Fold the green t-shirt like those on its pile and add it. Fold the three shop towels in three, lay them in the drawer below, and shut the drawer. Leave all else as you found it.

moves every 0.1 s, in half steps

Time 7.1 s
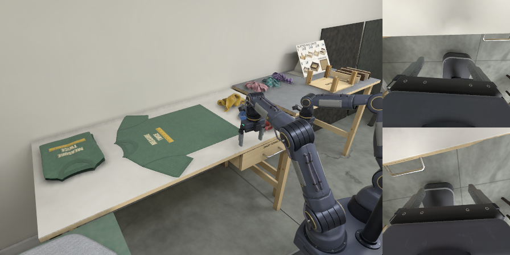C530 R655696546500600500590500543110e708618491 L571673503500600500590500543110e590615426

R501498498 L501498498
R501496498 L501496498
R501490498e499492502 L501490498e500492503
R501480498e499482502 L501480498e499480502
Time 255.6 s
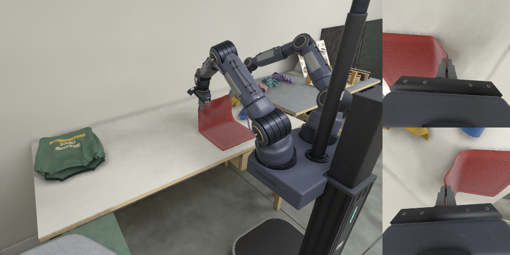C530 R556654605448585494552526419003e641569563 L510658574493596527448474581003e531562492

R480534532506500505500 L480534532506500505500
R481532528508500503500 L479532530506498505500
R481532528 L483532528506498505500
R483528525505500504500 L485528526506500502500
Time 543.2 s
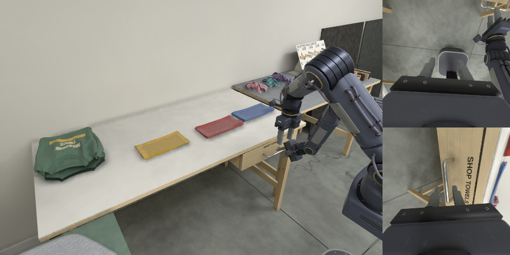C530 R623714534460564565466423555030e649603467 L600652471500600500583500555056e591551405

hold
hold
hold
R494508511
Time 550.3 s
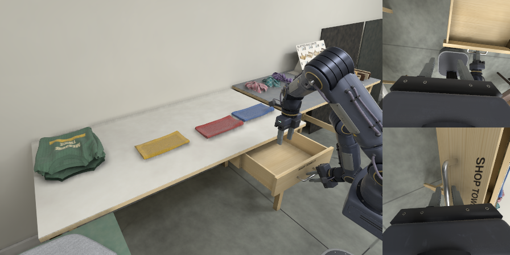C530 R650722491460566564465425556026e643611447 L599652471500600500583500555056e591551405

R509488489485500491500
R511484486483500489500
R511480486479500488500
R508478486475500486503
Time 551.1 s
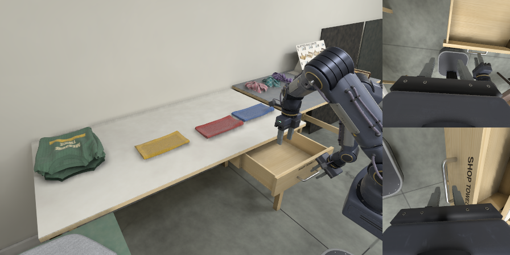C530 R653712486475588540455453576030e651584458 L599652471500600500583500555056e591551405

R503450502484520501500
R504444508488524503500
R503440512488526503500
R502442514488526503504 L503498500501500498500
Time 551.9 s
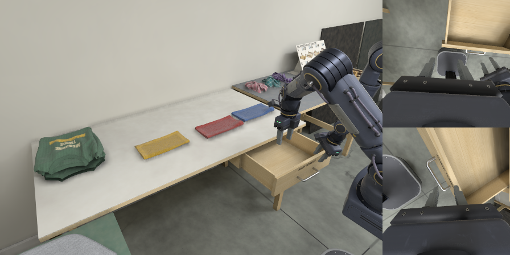C530 R653690491485594529486469594038e669557459 L599652472502600501583498555056e590552405

R497472520488526503500 L499506512502500497500
R498476522486528505500 L499508514502500497500
R497478523488528503500 L498510516502500497500
R496480522488528503503 L496510518502500497500
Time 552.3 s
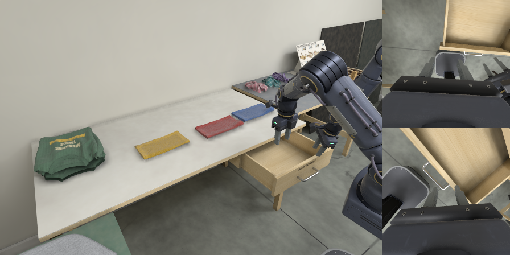C530 R652683496488597522509479597042e672553459 L598654475505600503583494555056e588554407

R493480525488528503500 L495512519502500497500
R492482529488528503500 L496514522502500497500
R493484532488526503500e495506503 L496514525502502497500
R493484532488526503503e492508507 L496514525502502497500
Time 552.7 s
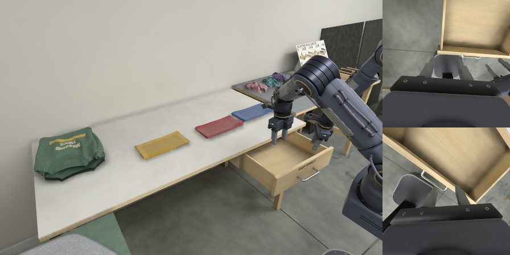C530 R650680502490598515529489595045e672553459 L597657480508600505584491554056e586558411

R490484533486528505500e493510512 L493514525502500497500
R487484536486528505500e493512515 L492516527502500497500
R489486537488526503500e494516518 L493518528502500497500
R488486539488528503504 L494518531502500497500
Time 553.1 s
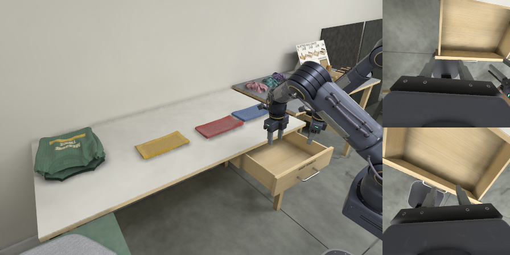C530 R647676510490599506548499587048e671555462 L595661486510599506583488554056e584563415

R485488542488528503500 L493518532502500497500
R484490543488526503500 L493520532
R483490545488526503500 L491520534504500498500
R483492545489528504503 L491520534504502498500
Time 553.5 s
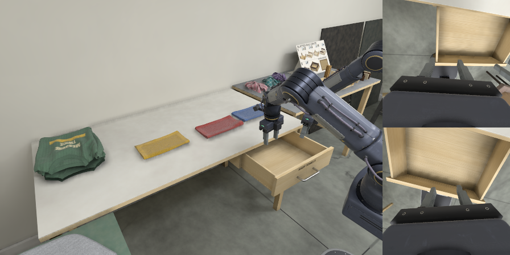C530 R643674520489599499565508575052e669560468 L593666494513599508583485553056e582569421

R482492546489528504500 L490522535502502497500
R480494548488526503500 L490522535502500497500
R479496552486528505500 L490522535502500497500
R480496548489526504500 L491520534502500497500
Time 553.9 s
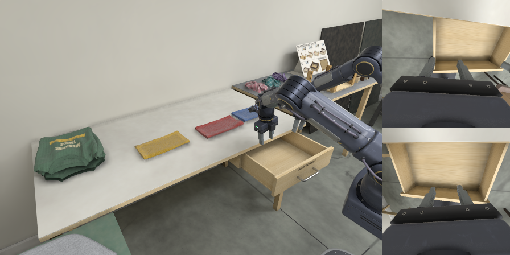C530 R638673531485599492580517558055e669567476 L590671502515598509583482552056e581577426

R488498529493514502500 L497512520
hold
R501498498
hold
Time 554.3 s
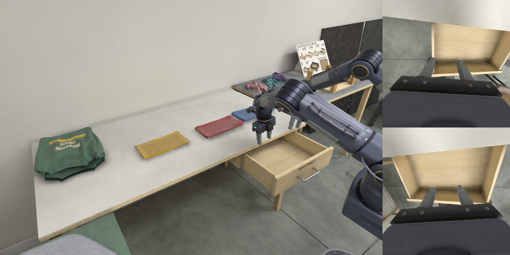C530 R637673534484598490583519552055e669570480 L589673505516598510583481552056e581580428

hold
B505502500
B513505500
B523509499
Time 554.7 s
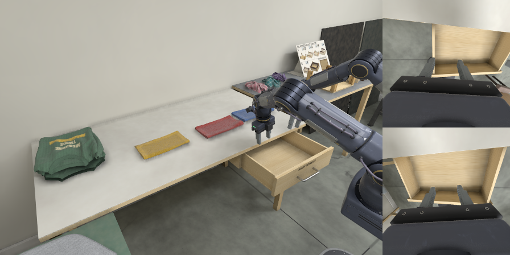C530 R635672536484598490583519553055e666571481 L587672506516598510583481552056e579580430

B531512499
B539514499
B547517499
B553520498
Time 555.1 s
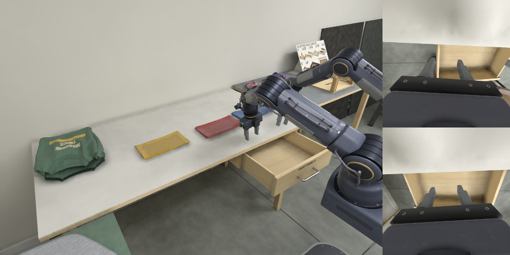C530 R621673547484598490583519552055e653571492 L573673517516598510583481552056e565580441

B557522498
B560523498
B561523499
B562523499
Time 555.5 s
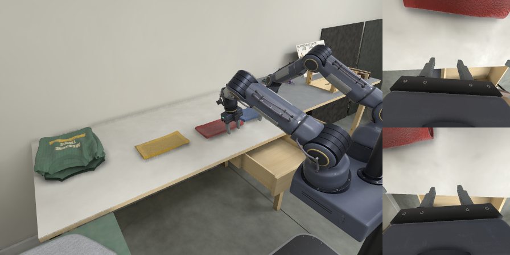C530 R599673563484598490583519552055e631571508 L552673534516598510584481552056e543580458

B562523498
L500500500 B558522498
B556521498
B549518499
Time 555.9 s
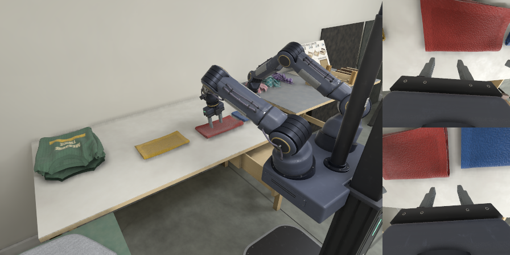C530 R578673580484598490584519551055e609570525 L530673551516598510584481551056e521580475

B543516499
B535513499
B526510499
B518507499
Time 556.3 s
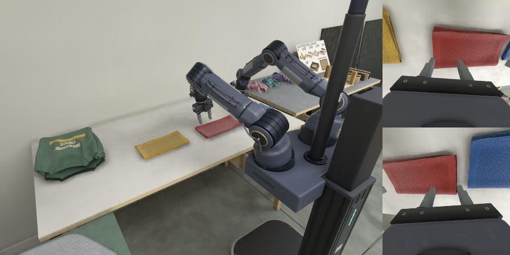C530 R565673591484598490584519551055e596570535 L517673562516598510584481551056e508579485

B509504500
hold
hold
hold
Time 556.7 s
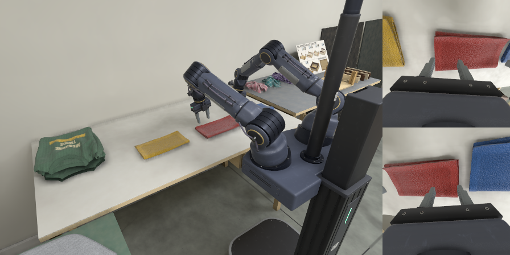C530 R563673592484598490584519551055e594570536 L515673563516598510584481551056e506579487

hold
hold
hold
hold
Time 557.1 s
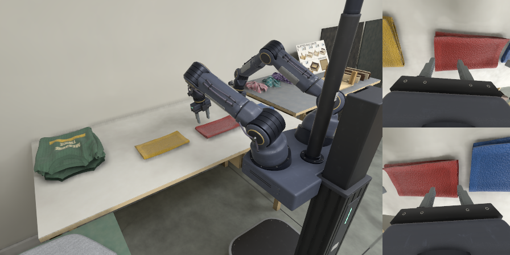C530 R563673592484598490584519551055e594570537 L515673563516598510584481551056e506580487

R506528499 L502528494500498500497
R507558501500498500500 L502558491
R507566501 L500568490499498502500
R506558502501498498500 L500558490
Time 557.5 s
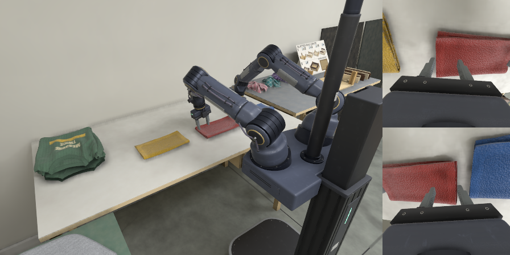C530 R564684592484598490583519552055e593576540 L515685562516598509583482552054e505584489

R507548501 L502548491
R504540498 L502540494
R501530498 L501528498502498501500
R501516498 L501516498
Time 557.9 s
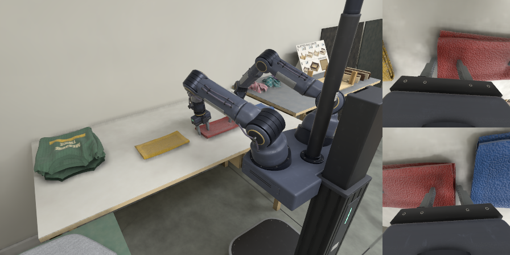C530 R564692593485598490583518553055e592582543 L515692561515598510583482553053e504589491

R501504498502500501497 L501506498
hold
hold
R501504498500500500490 L501504498498500499494
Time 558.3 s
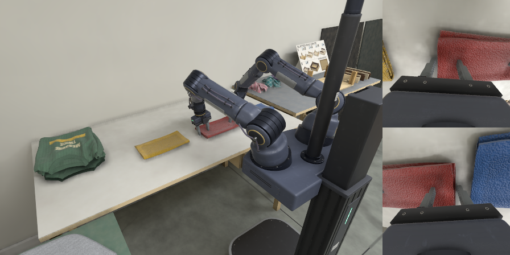C530 R564692593485598491583518553049e592582543 L515692561515598510583482553053e505589491

R501504498500500500490
hold
hold
hold
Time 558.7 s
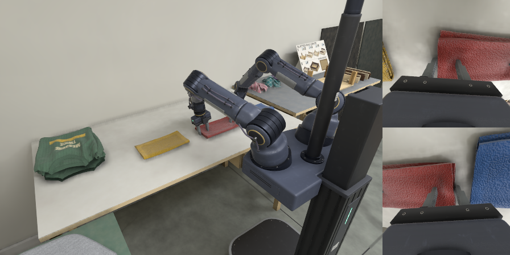C530 R564693593485598491583518553045e592582543 L515693561515598509583482553047e505590491

hold
R501504498499500502495 L501502498500500500491
R500504497498500503500 L503502500501500498500
R500504497498500503493 L503502500502500497495
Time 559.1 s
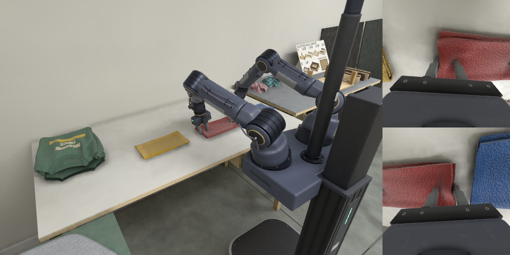C530 R564692592484598490583519553040e592582543 L515693561516598510583481553038e504590491

R497504495496500505500 L504502501504500495500
R497504495498500506494 L506502502504500495493
R495504494498500506500e499508504 L509502502504500495500
R498504496498500503493 L507504501502500494493
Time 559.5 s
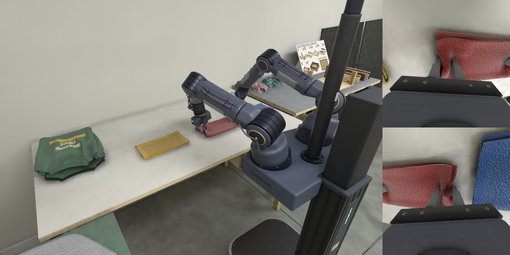C530 R562693592479597487582524552023e593582545 L517692562520597514582476552023e503591490

R495504494496500505500 L507504501502500494500
R498502496496500505494 L506504499501500496493
R497502495496500505500 L507504501502500497500
R497502495496500505491 L506504499502500497492
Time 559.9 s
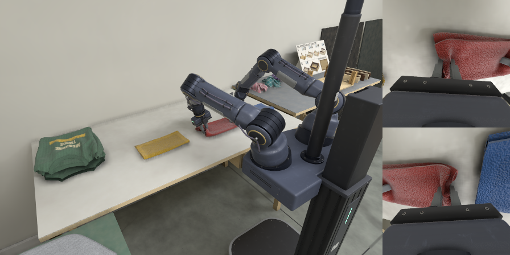C530 R561692591476596485581529551015e595582546 L518692563524596516581471551014e502592489

R495502494496500505491 L508502499502502494500
R497502495499500504500 L508504499501502496500
R495500494 L507502501
R495500494 L510502500500500500500
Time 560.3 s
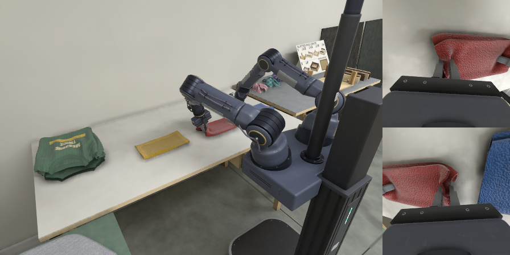C530 R560692590473595484580531551015e596582547 L518692564526595517580469551014e501593488

L508502499500500500490
hold
L502504497498500499495
L502504497498500499494
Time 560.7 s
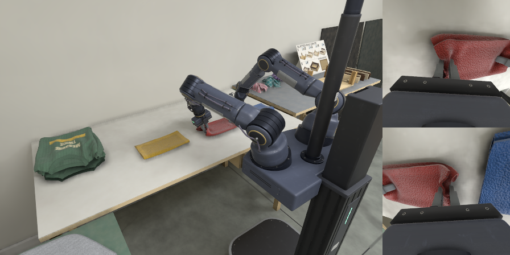C530 R560692590473595484580531551015e595582547 L519692564527595518580468551012e501593488

L502502497499500502494
hold
hold
R501498496 L502502497
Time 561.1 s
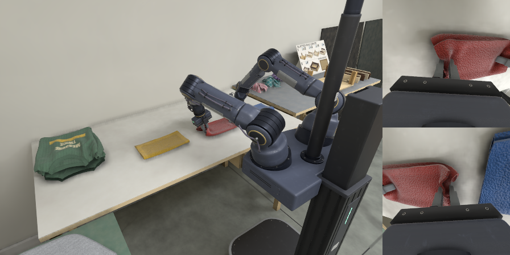C530 R560692590473595484580531551015e595582547 L519692564526595518580468551012e501593488

R501490496 L502492497
R500478497500500497500 L504480498498500503500
R500460497501500496500 L504462498496500505500
R501448498504500495500 L504448498496500505500e506472495
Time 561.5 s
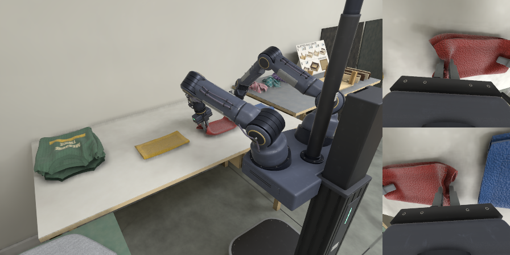C530 R560686590475596484581530551014e595579545 L519686564524596516581471552011e502589488

R500440497504500495500 L503438500496502505500
R500442497502498494500 L501442498496500505500
R501454498504500495500 L503454500496500505500
R501468498502500497500 L503468500
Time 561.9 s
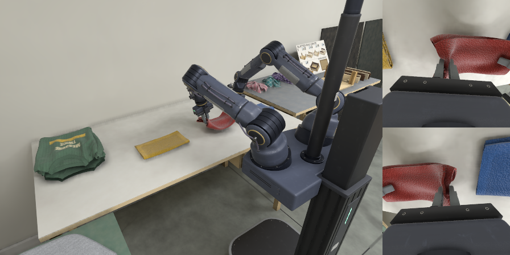C530 R559676589478597487582526552014e595572539 L520676564521597513582475552011e504582486

R503484500 L503484500
L501494498
hold
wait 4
B499499500
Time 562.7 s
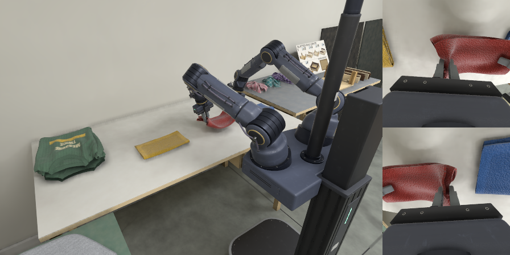C530 R560675590479597487582525552014e596571539 L520674564521597513582475552011e504581486

B498498500
B497497500
B496496500
B495495500
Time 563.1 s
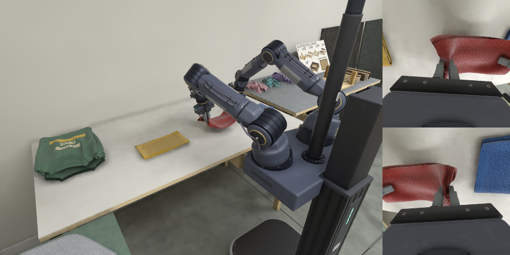C530 R561675589479597487582525552014e597571538 L521675563522597513582475552011e506581486

B494494500
B493493500
B493493500
B493493500
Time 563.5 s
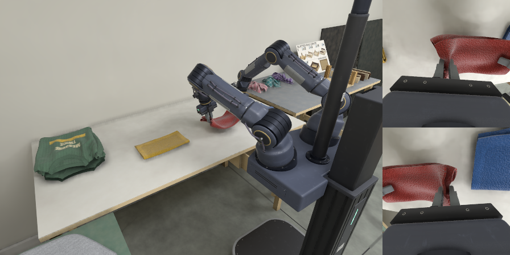C530 R565675588479597487582525552014e601571537 L525674563521597513582475552011e510581485

B493493500
B493493500
B493493500
B494494500
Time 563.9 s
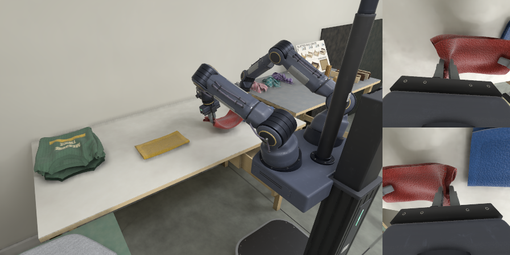C530 R569675587479597487582525552014e606571537 L530675562521597513582475552011e514581484

B494494500
B495495500
B495495500
B496496500
